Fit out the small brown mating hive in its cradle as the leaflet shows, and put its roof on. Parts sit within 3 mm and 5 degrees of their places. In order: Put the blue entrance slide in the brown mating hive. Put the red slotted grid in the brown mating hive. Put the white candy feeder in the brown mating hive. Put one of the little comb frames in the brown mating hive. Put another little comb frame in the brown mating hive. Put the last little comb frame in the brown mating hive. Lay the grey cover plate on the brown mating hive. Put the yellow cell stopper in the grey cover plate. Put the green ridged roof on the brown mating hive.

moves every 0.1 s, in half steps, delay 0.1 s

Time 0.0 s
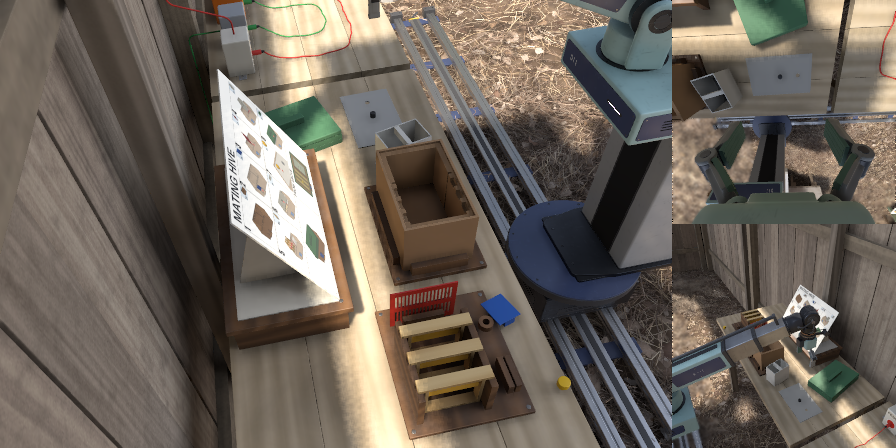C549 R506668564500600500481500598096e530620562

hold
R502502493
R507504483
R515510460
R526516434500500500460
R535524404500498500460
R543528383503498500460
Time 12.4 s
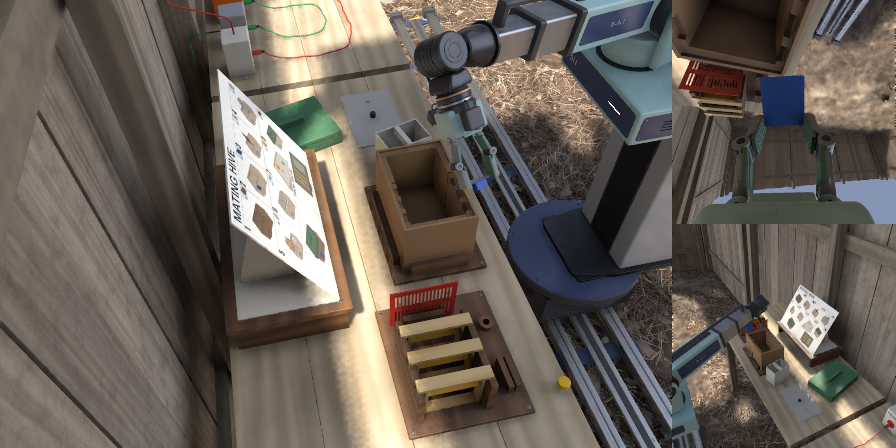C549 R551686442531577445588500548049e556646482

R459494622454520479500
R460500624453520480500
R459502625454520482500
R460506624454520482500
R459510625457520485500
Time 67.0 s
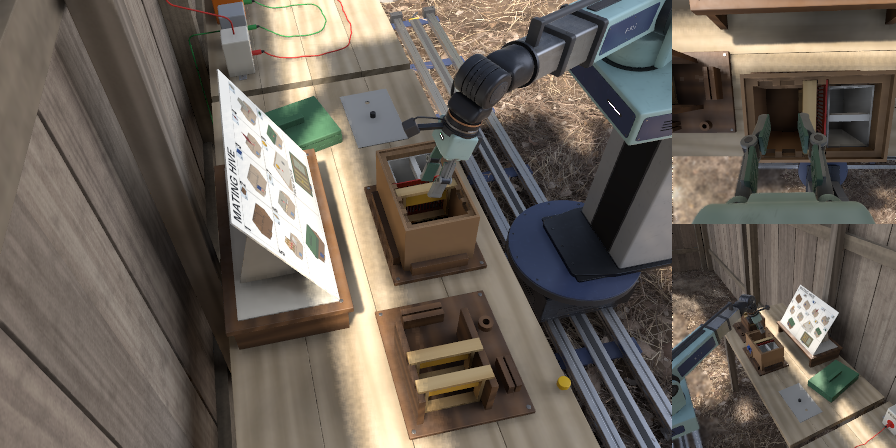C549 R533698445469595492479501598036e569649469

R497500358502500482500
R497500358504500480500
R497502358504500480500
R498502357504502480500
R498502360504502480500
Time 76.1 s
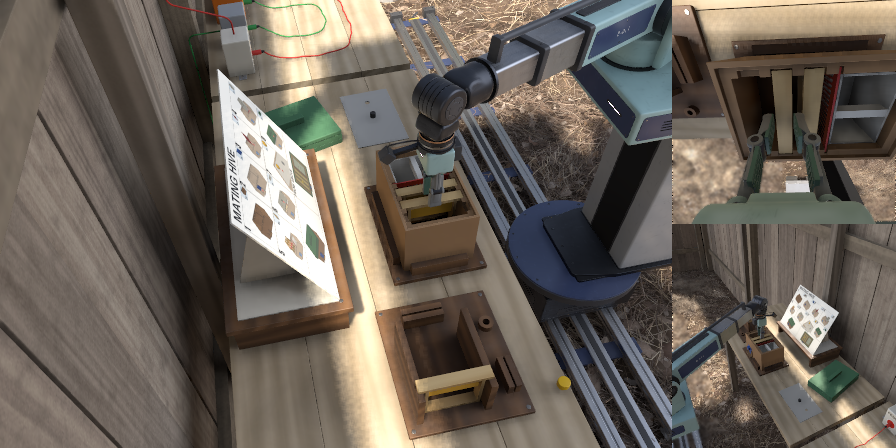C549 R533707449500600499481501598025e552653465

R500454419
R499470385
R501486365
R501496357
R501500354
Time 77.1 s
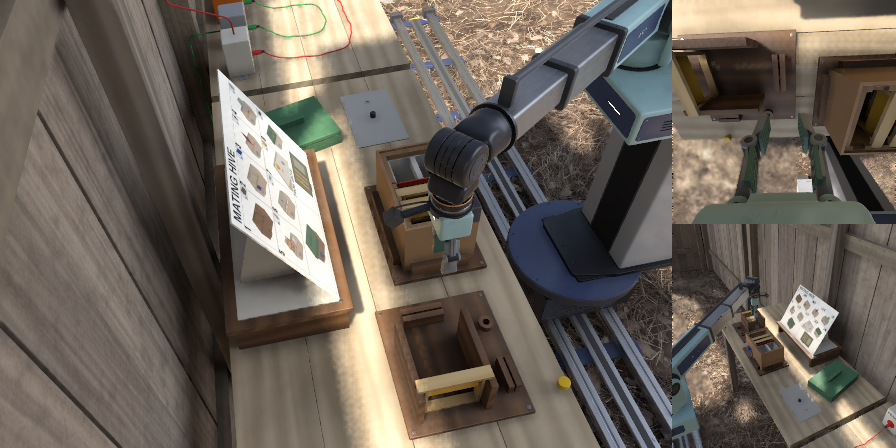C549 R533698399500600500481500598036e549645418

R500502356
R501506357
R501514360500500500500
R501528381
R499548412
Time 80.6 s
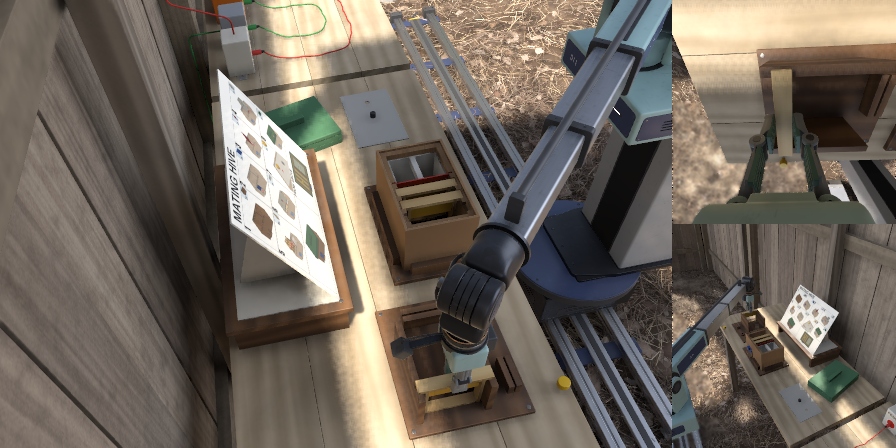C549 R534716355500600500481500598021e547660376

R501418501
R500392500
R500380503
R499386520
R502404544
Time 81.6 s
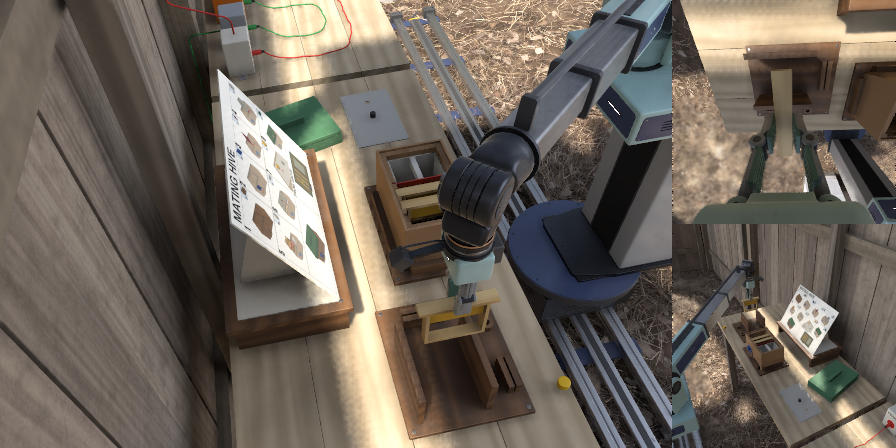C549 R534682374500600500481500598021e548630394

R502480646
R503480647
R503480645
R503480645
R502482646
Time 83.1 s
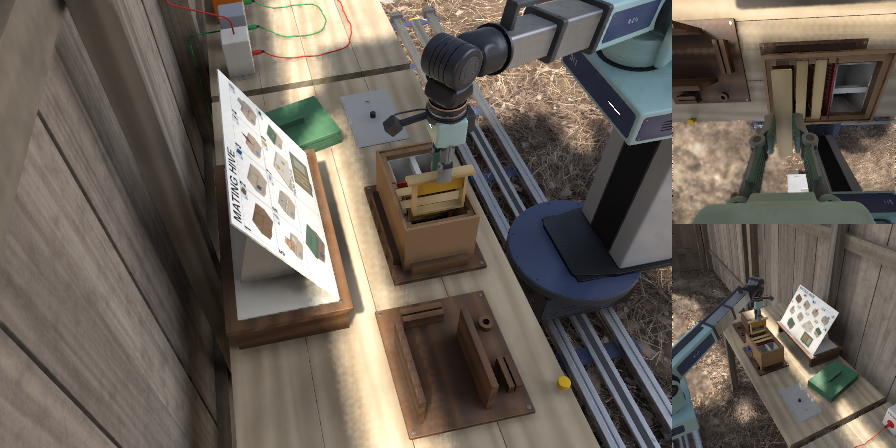C549 R535683441500600500481500598021e553633457

hold
R500512500
R500526500
R501554501500498500500
R501576501
R501590501
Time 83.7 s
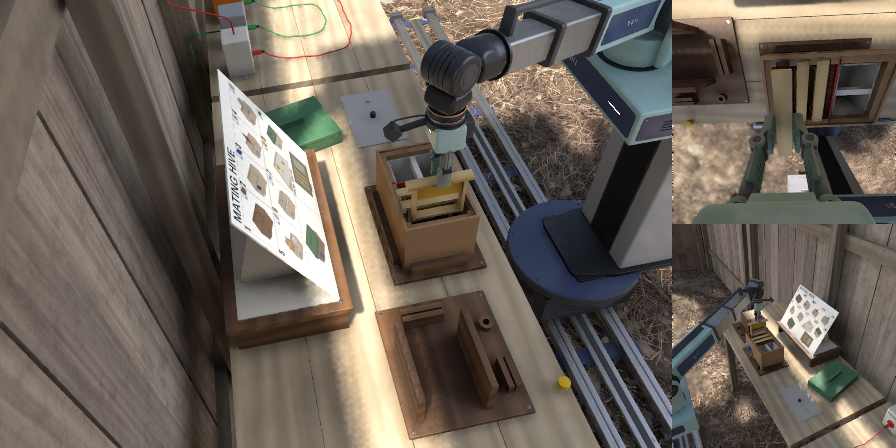C549 R535688441500600500480500598021e553636457

R500588500
R500570500
R500546500
R500522500
hold
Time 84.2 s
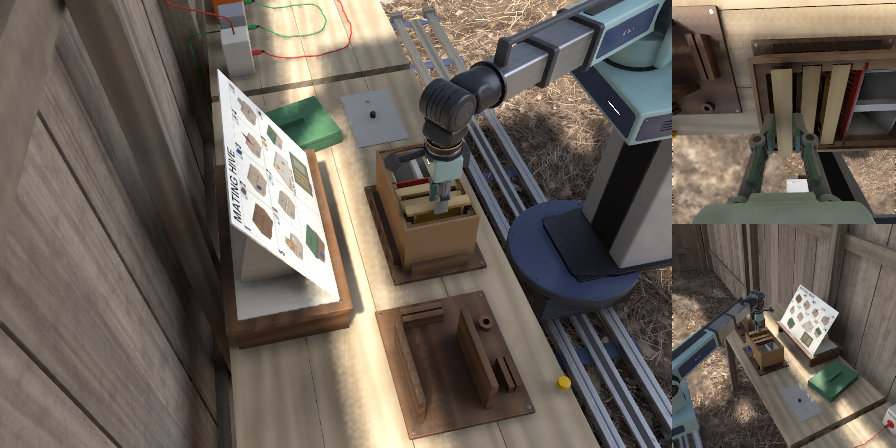C549 R535705441500600500480500598021e554651457

R500502500
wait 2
R500506500
R500512500
R500514500
R500512500
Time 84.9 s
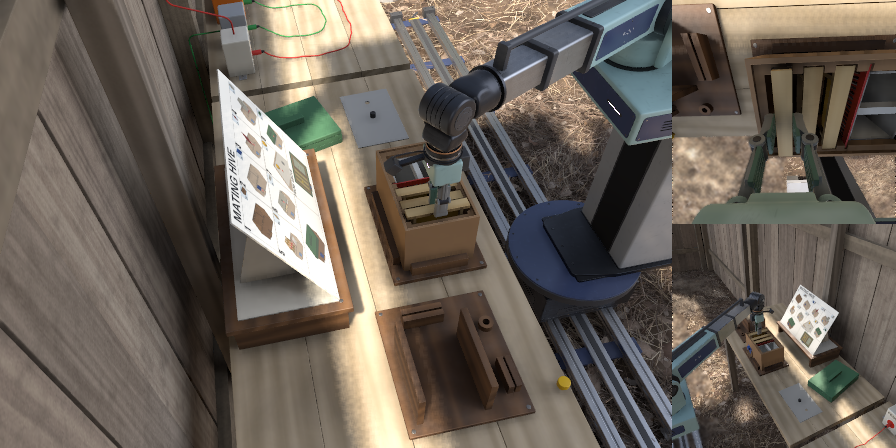C549 R535707441500600500480500598021e554653457

hold
hold
hold
R500500500500500500510
R500500500500500500504
R500498500
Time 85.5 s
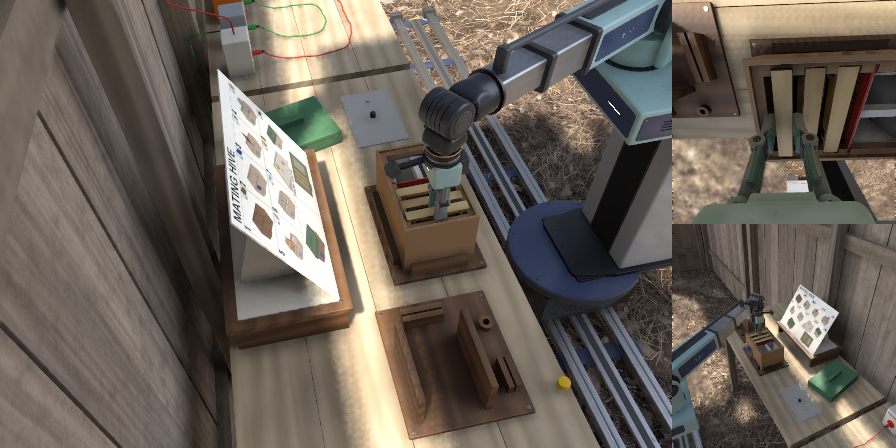C549 R535708441500600500480500598021e554654457

R500488500
R500472503
R496452520
R489438542500500500509
R481446581
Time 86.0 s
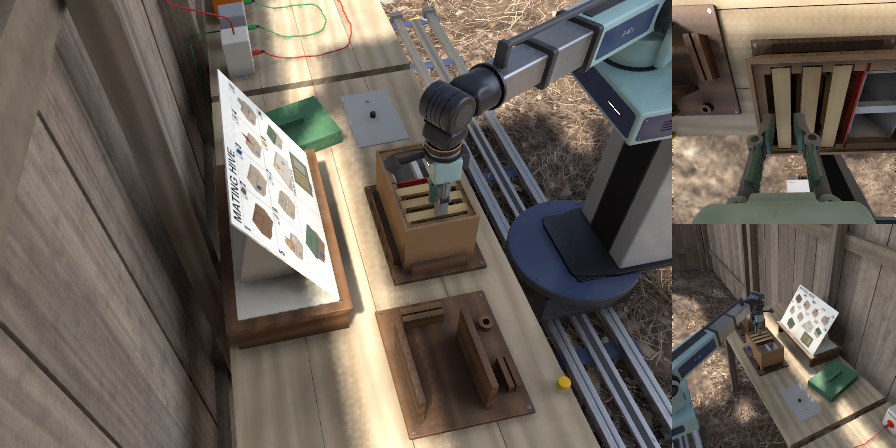C549 R535704442500600500480500598025e554650458

R474464615
R468490638
R465504647
R466514648
R466516648
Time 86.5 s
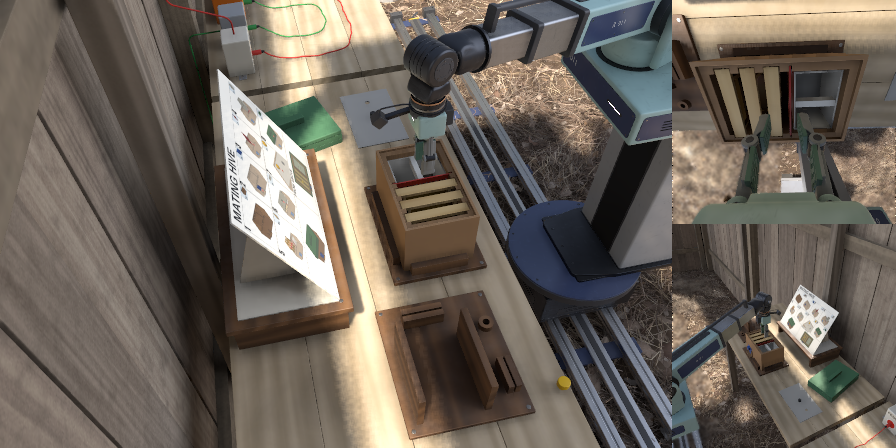C549 R529697465500600499480501598034e550645479

R466518648
R465518650501498501500
R463518648
R463518648
R465518647
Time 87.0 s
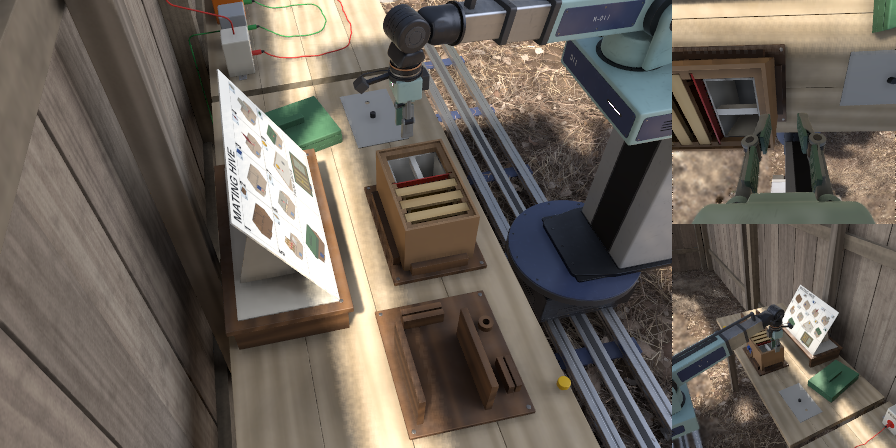C549 R522701498500600499479501598034e545648508

R466520648
R466522648
R465528647
R465538644
R467550640
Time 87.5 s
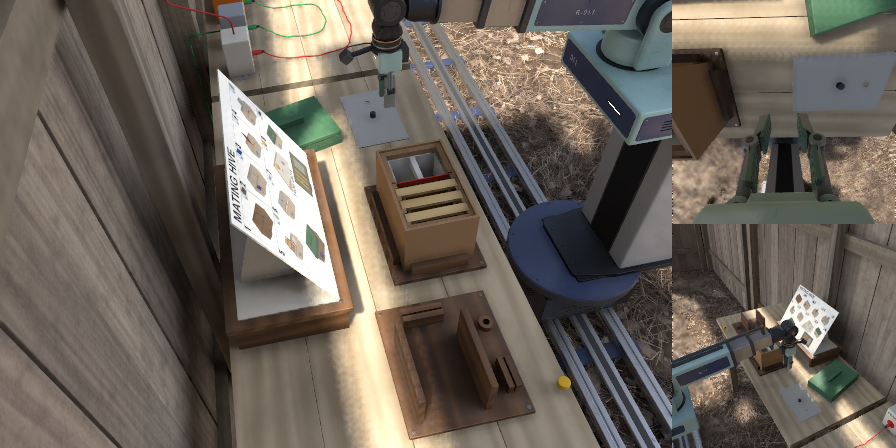C549 R514706531500600499479501598034e539652535

R470566626
R476578608
R483590577
R487594549
R494580524
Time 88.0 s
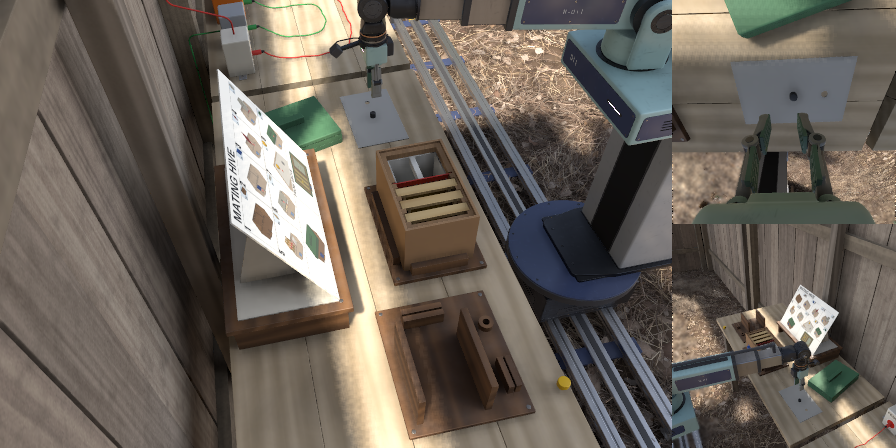C549 R508720557500600499479501598034e533664557

R497556508
R501528501
R500512500
hold
hold
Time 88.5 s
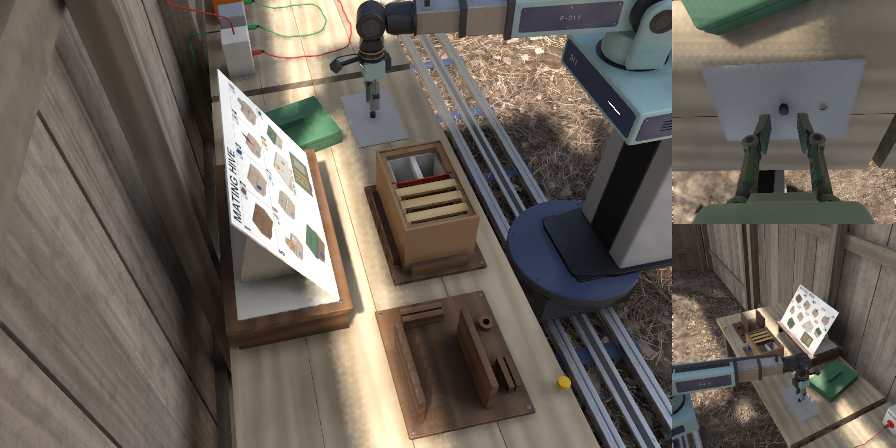C549 R507732560500600500479500598034e532674559

hold
R500510500
R500522500
R500536500
R499542499500498500500
R499538499
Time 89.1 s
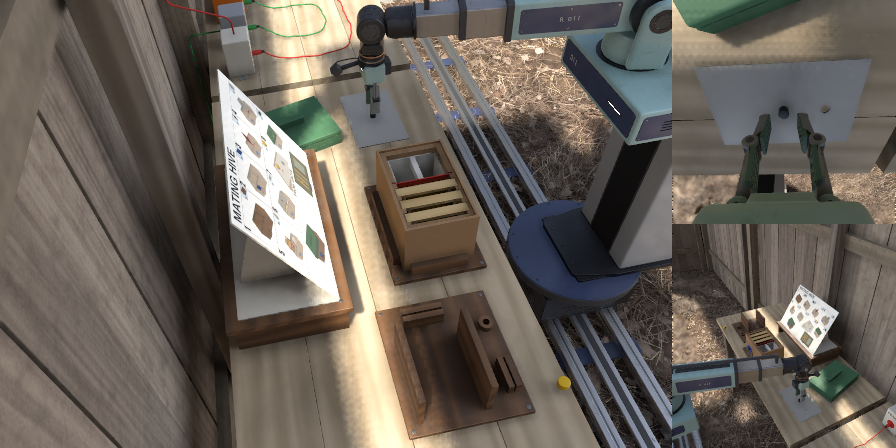C549 R507735560500600500479500598034e532677559

R500530500
R500516500
hold
hold
R500500500500500500474
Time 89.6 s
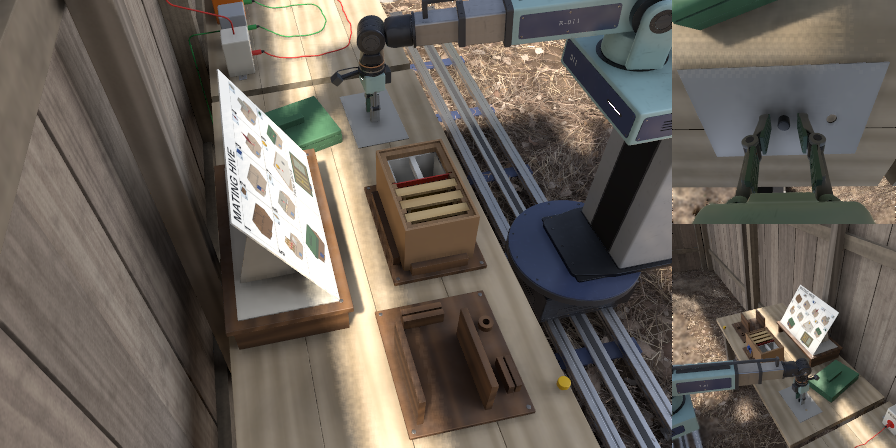C549 R507741560500600500478500598034e532682559

hold
hold
hold
hold
hold
R500488500
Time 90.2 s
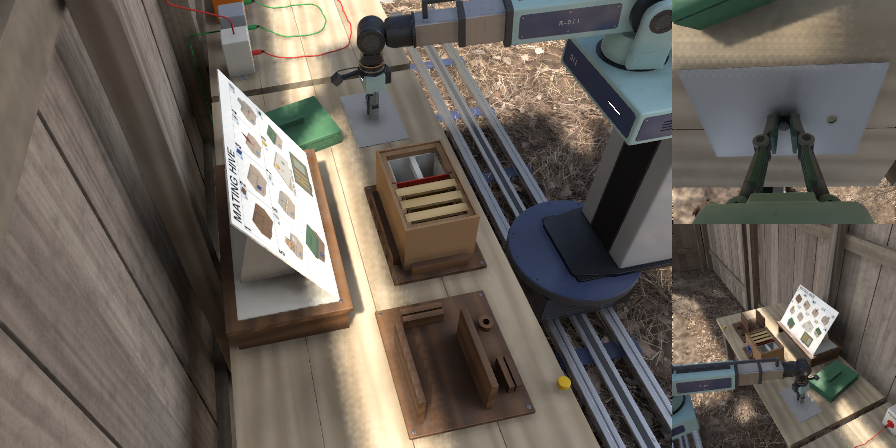C549 R507741560500600500478500598015e532682559

R501472499
R503442495500494500500
R503416489500486500500
R506394473500470500500
R509388459500454500500
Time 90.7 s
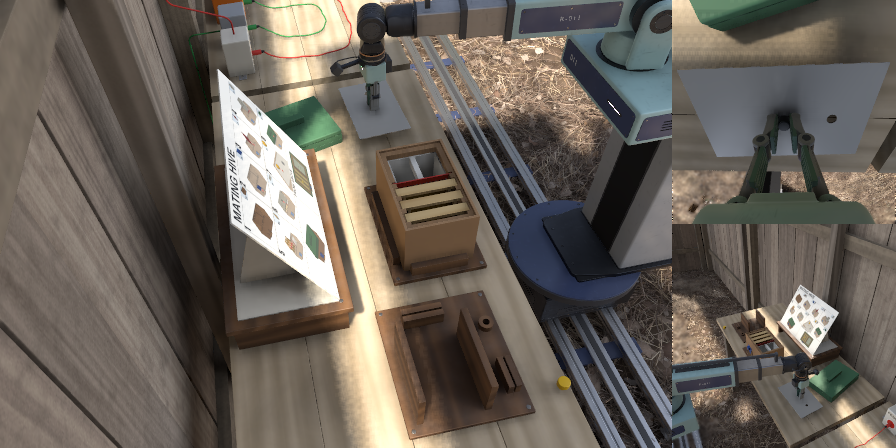C549 R507731559500600500473500596015e533675559

R513398445500438500500
R515414441500428500500
R515432436500422500500
R515446433500420500500
R517456429500420500500
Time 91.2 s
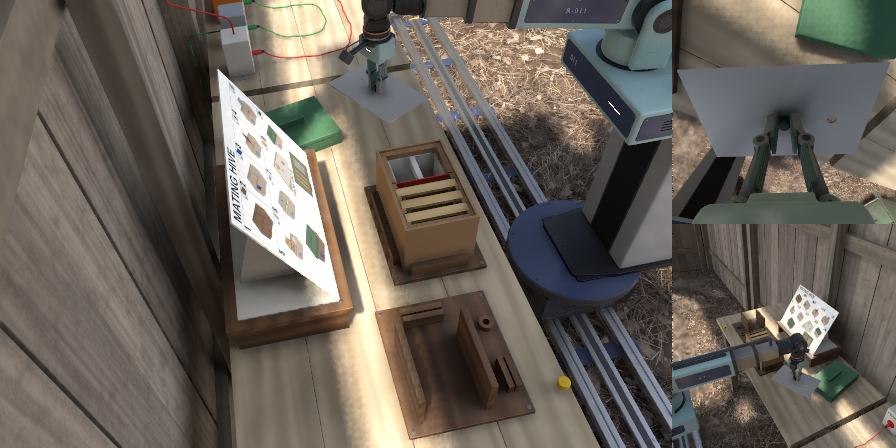C549 R510711547500600500430500572015e535657549

R517460426500420500500
R518466425499420499500
R519470422499420499500
R519476422499420499500
R520478420500420500500
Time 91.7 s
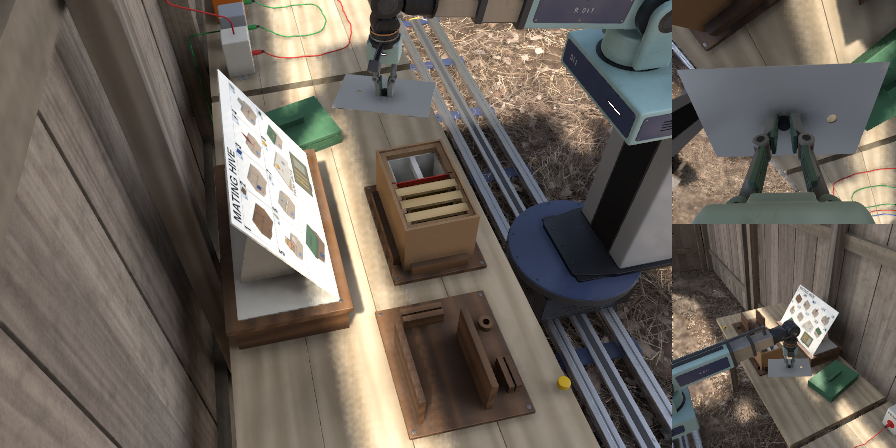C549 R514702530500600500402500518015e538650536

R520482420500418500500
R520484418500418500500
R520488418499420499500
R520490418499420499500
R519490419499420499500
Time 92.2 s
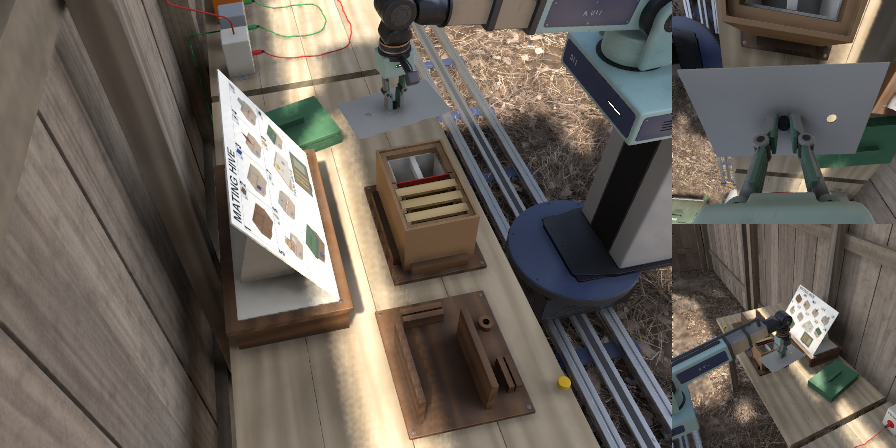C549 R519699512500600500409500458015e542647520

R519490419500420500500
R520492418500420500500
R520492418500420500500
R520492418499418499500
R519490416499420499500
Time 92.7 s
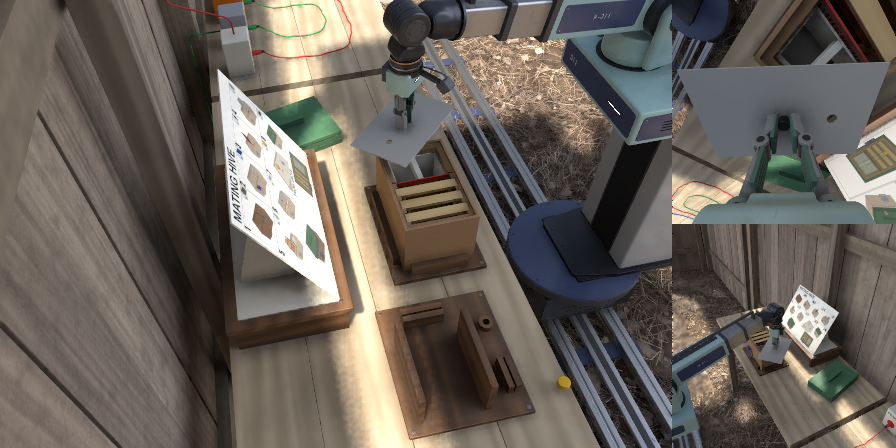C549 R523697494500600501451501413015e545645505

R522490411497420500500
R524492404499424501500
R527496392500432500500
R528504387500442500500
R524524401499460499500
